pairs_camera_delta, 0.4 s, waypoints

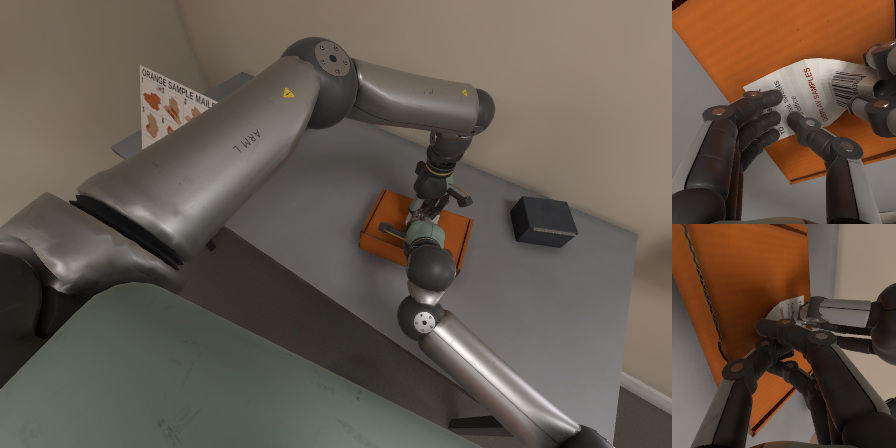R 197 14 689, 19 -25 95, 32 -90 -30, 0, tips 0 0 144, 23 -16 138, 0 11 149, -23 -15 138. L 225 -33 749, 1 58 81, -83 47 -32, 5, tips 0 12 145, 23 -11 146, 0 -11 146, -23 -11 147. Base. Head 24 54. Camera 691, 0 -58 -81

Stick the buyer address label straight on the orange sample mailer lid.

R: position x=-1 y=+1 z=+0 thumb thumb_x=+0 thumb_y=+4 thumb_z=-2 index index_x=+0 index_y=+0 index_z=+0 middle middle_x=+0 middle_y=-12 middle_z=-5 ring ring_x=+0 ring_y=+0 ring_z=+0 | L: position x=-3 y=+5 z=+3 rotation rx=-0.1 ry=+0.0 rz=+0.0 grip=+1 thumb thumb_x=+0 thumb_y=+0 thumb_z=+0 index index_x=+0 index_y=-1 index_z=+0 middle middle_x=+0 middle_y=+0 middle_z=+0 ring ring_x=+0 ring_y=-1 ring_z=+0 | base forward=+0 left=+0 turn_left=+0.0 | head pan=-0.1 tilt=+0.0
